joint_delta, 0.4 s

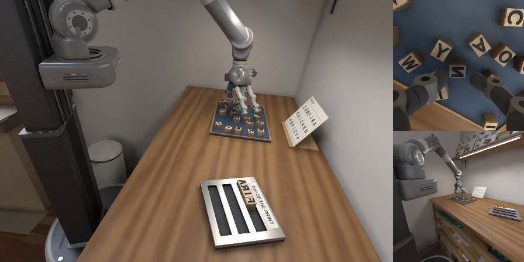R joints -28 54 -30 91 19 50 48, 658 49 66, 1 -6 -100, 23 -97 6, 29, tips 0 -27 176, 30 125 157, 0 25 178, -30 125 157. Torso joints 867. Base. Camera 282 -809 484, 19 83 -53, 98 -20 5

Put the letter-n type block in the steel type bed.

R505515508496511485501499t500500500i500501500m500500500r500501499 B500500500
